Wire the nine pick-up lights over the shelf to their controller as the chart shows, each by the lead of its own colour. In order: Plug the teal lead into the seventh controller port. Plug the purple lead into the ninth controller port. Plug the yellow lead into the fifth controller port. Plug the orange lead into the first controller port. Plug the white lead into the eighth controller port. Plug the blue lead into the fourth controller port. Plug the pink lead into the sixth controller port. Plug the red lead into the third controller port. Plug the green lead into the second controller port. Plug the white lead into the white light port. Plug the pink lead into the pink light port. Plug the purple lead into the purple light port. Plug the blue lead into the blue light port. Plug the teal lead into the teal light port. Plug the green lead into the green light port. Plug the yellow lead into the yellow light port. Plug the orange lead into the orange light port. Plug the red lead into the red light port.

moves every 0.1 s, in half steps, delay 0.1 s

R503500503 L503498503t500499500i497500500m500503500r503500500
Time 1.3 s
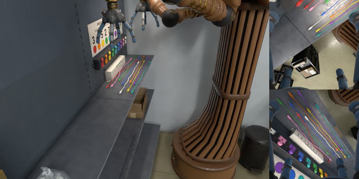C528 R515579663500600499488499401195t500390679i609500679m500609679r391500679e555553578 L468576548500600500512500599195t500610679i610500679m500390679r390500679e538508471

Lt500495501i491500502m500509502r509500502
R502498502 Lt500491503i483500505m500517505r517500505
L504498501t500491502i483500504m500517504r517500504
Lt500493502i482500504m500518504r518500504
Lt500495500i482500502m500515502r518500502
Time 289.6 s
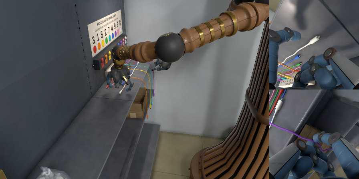C528 R533671656431561537554579471000t500528637i510500678m500476592r489500678e673593666 L467650537490594534471530409000t500476637i554500679m500522589r446500679e530554429

R500510487501494504500t500506488 Lt500499497
R501506491501496502500 Lt500499498
R500504494501496502500t500507488 Lt500499497
R501500497t500507487 Lt500499498
Rt500507485
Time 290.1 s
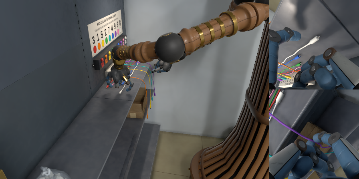C528 R533674653427559535553581474000t500528637i510500678m500476592r489500678e675596664 L467650537490594534471530409000t500476637i554500679m500522589r446500679e530554429

hold
Lt500499497
Rt500506488 Lt500499498
Ri508500501r494500501 Lt500499499
hold
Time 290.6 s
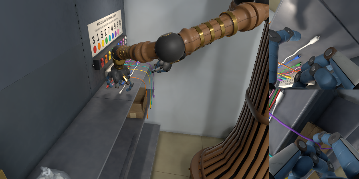C528 R533674653427559535553581474000t500528637i510500678m500476593r489500678e675595664 L467650537490594534471530409000t500476637i554500679m500522589r446500679e530554429

Rt500507487 Lt500499498
Rt500507485i503500501 Lm500500502
Lt500499498
Lt500499497
Rt500506488 Lt500499498
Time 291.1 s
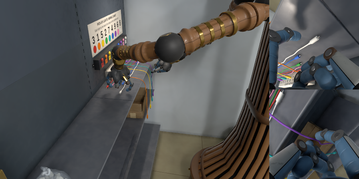C528 R533674653427559535553581474000t500527637i517500679m500476593r483500679e675595664 L467650537490594534471530409000t500476637i554500679m500522590r446500679e530554429

Lt500499497
Lt500499498
hold
hold
Rt500507487 Lt500499497
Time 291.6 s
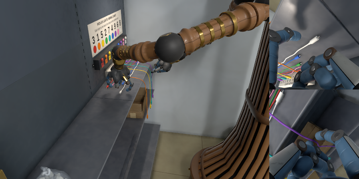C528 R533674653427559535553581474000t500528637i517500679m500476593r483500679e675595664 L467650537490594534471530409000t500476637i554500679m500523590r446500679e530554429

Lt500499498
Rt500507486 Lt500499497
Lt500499498
Rt500506485
hold
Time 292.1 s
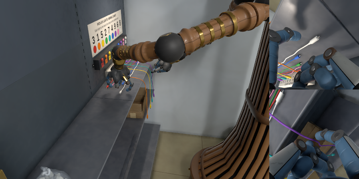C528 R533674653427559535553581474000t500528637i517500679m500475592r483500679e675595664 L467650537490594534471530409000t500476637i554500679m500523590r446500679e530554429

Lt500499497
Lt500499498
Lt500499499
R512488491 Lm500500502
R525472482500502500500t500507486e516500498 Lt500499498
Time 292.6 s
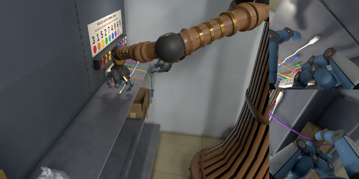C528 R533674653427559535553581474000t500527636i517500679m500475592r483500679e675595664 L467650537490594534471530409000t500476637i554500679m500522590r446500679e530554429

R528452466500508500500 Lm500500502
R519436448499514498500 Lt500499498
R502428435498520494500 Lt500499497
R484424427498526494500e432548465 Lt500499498
R471424426498524494500e414558452 Lt500499497
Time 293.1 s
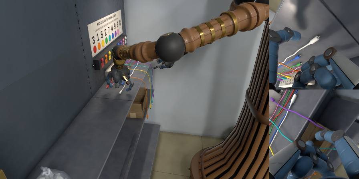C528 R537658641433561542551579467000t500528636i517500679m500475592r483500679e675597663 L467650536490594534471530409000t500476637i554500679m500523590r446500679e530554429

R467426427499520492500e401552451 L501500497t500499498
R462428431502514493500e394540454
R454430434504506492500e389526460
R449432436504500492500 Lt500499497
R444434440504496492500 Lt500499498
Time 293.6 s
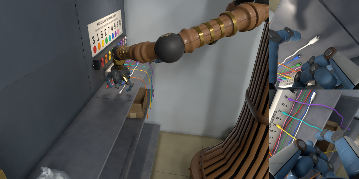C528 R524637621443566549553575461000t500527636i517500679m500475592r483500679e644609650 L467650536490594534471530409000t500476637i554500679m500523590r446500679e530554429

R446440445504494494500 Lt500499499m500500502
R450444450504494494500
R460454459505494496500 Lt500499498
R472466470503496497500t500507485 Lm500500502
R485478482 Lt500499498
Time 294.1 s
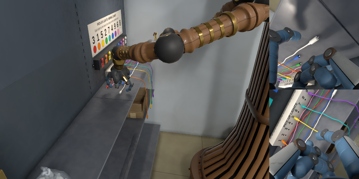C528 R512624610445568549559573466000t500528636i517500679m500475592r483500679e624605646 L467650536490594534471530409000t500476637i554500679m500523591r446500679e530554429

R495490493501498502500 Lt500499497
Rt500507486 Lt500499498
Lt500499497
R503498501500500500500 Lt500499498
hold
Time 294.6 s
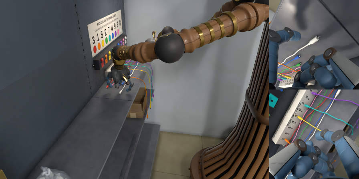C528 R510622608444567549559573466000t500528637i517500679m500475592r483500679e620603645 L467650536490594534471530409000t500476637i554500679m500523591r446500679e530554429

Rt500507485
Lt500499497
Lt500499498
Lt500499499m500500502
hold
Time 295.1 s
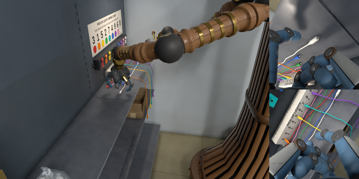C528 R510622608445568549560573466000t500528636i517500679m500475592r483500679e619603645 L467650536490594534471530409000t500476637i554500679m500523590r446500679e530554429

Rt500507486 Lt500499498
Lm500500502
Lt500499498
Lt500499497i499500500r501500500
Rt500507485 Lt500499498
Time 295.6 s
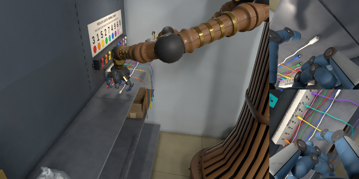C528 R510622608445568549560573466000t500528637i517500679m500475592r483500679e620603645 L467650536490594534471530409000t500476638i554500679m500523591r446500679e530554429

Lt500499499m500500502
Li498500500r502500500
Lt500499498
Li498500500m500500502r502500500
Rt500507486 Lt500499498i498500500r502500500
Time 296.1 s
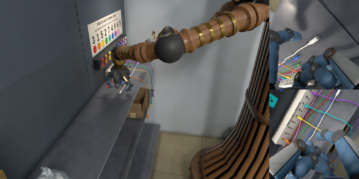C528 R510622608445568549560573466000t500528636i517500679m500476592r483500679e620603645 L467650536490594534471530409000t500476638i552500679m500523591r448500679e530554429

Lt500499498i498500500r502500500
Li498500500r502500500
Lt500499499i498500499m500500502r502500499
Rt500507485 Lt500499498i498500500r502500500
Li498500499r502500499
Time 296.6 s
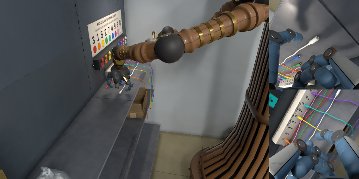C528 R510622608445568549560573466000t500528637i517500679m500475592r483500679e620603645 L467650536490594534471530409000t500476638i549500679m500523591r451500678e530554429

Li498500499r502500499
Li498500499m500500502r502500499
Lt500499497i498500499r502500499
Rt500507486 Lt500496494i495500498m500500504r505500498
Lt500497496i495500499r505500499
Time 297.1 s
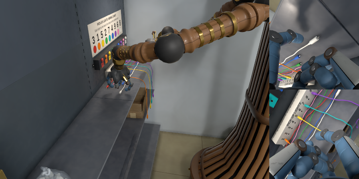C528 R510622608445568549560573466000t500528636i517500679m500476592r483500679e620603645 L467650536490594534471530409000t500476637i546500677m500523590r453500677e530554429

L504500499t500496494i495500498r505500498
L504504499t500496493i495500498m500500504r505500498
Rt500507485 L503508501i495500498r505500498
L503510501i495500498r505500498
L504510499t500496492i495500498r505500498
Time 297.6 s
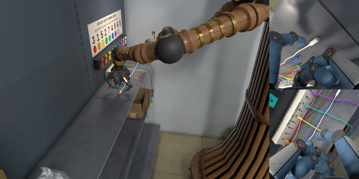C528 R510622608445568549560573466000t500528637i517500679m500475592r483500679e620603645 L467651536490594534471530409000t500475637i539500674m500523591r461500674e530555429

L504510499501498502500t500496494i495500498r505500498
L502510499t500496493i495500498r505500498e499504509
Rt500507486 L502510499t500496494i495500498r505500498
L504510499i495500498m500500505r505500498
L504512501t500496493i495500498r505500498
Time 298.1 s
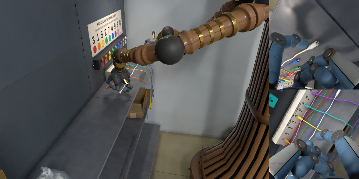C528 R510622608445568549560573466000t500528637i517500679m500476592r483500679e620603645 L467655536490593534472530409000t500474637i530500671m500523592r469500671e530557429

L502510499t500496492i495500498r505500498
Rt500507485 L502510499t500496493i495500498r505500498
L504510499i495500498r505500498
L504508499i495500497r505500497
L502506499i495500497m500500504r505500497
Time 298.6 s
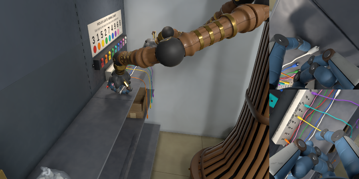C528 R510622608445568549560573466000t500528637i517500679m500475592r483500679e620603645 L467658536490593534472530409000t500474637i524500668m500523593r476500668e531559430

L502506499i495500497r505500497
Rt500507486 L503506501i496500497r504500497
L502506499t500496494i496501497r504500497
L502506499i496501497r504500497
L502504499i496502497r504500497
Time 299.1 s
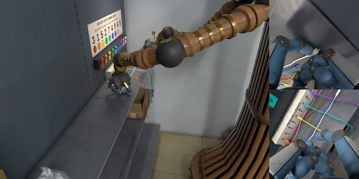C528 R510622608445568549560573466000t500528637i517500679m500476592r483500679e620603645 L467660536490593534472530409000t500474638i516500662m501523594r483500664e531560431

Rt500507485 Li496502497m499500505r504500497
L502500499i496502497r504500497
Li496501497r504500497
Lt500496494
hold
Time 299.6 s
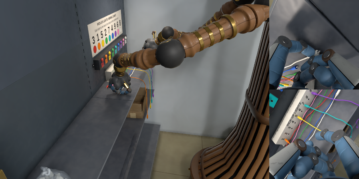C528 R510622608445568549560573466000t500528636i517500679m500476592r483500679e620603645 L467661536490593534472530409000t500474638i512501659m500523594r486500661e531560431

Rt500507486 Li497500498
Rt500507487
Rt500507486 Lm500499505
L502496499
Rt500506485 L502492499
L504488499
L504484499
